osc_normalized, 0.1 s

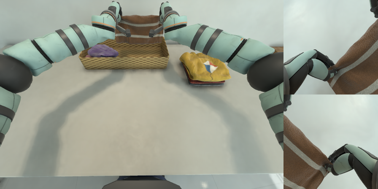R 847 -95 213, 79 3 -61, 61 2 79, 3, tips 14 34 103, 17 51 106, 3 50 106. L 847 106 214, 79 -5 -61, -61 4 -79, 4, tips 14 -34 103, 18 -50 106, 4 -50 104. Base. Head 0 34. Camera 257 0 400, 58 0 -81, 0 -100 0

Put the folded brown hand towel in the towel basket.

[0.067, -0.007, -0.048, -0.001, -0.014, -0.006, 1.00, 0.000, 0.000, 0.000, 0.000, 0.000, 0.000, 0.000, 0.000, 0.000, 0.067, -0.010, -0.049, 0.001, -0.015, 0.004, 1.00, 0.000, 0.000, 0.000, 0.000, 0.000, 0.000, 0.000, 0.000, 0.000, 0.000, 0.000, 0.000, 0.000, 0.000]
